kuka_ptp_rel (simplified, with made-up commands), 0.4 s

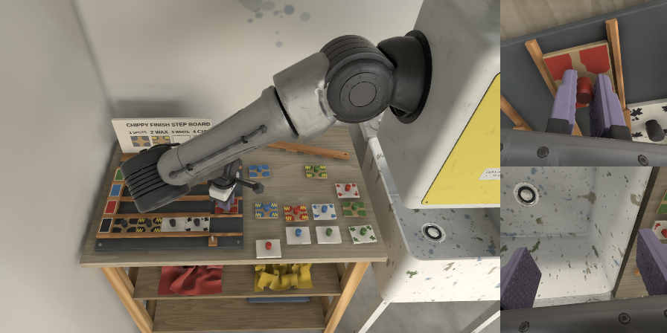R joints -18 23 -20 140 23 -110 22, 221 -186 1028, -2 13 -99, -24 96 13, 94. L joints -13 61 -34 98 46 -54 94, 252 448 860, 0 0 -100, -91 42 0, 16. Torso joints 581. Base. Camera -408 394 1743, 67 -2 -74, -2 -100 0

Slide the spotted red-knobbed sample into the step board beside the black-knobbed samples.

R: PTP_REL {A1 -0.06, A2 0.11, A3 0.14, A4 0.07, A5 0.10, A6 -0.02, A7 -0.03}
L: PTP_REL {A1 -0.55, A2 3.34, A3 1.00, A4 -6.94, A5 8.54, A6 5.48, A7 -9.23}
L: GRIP(0.0)
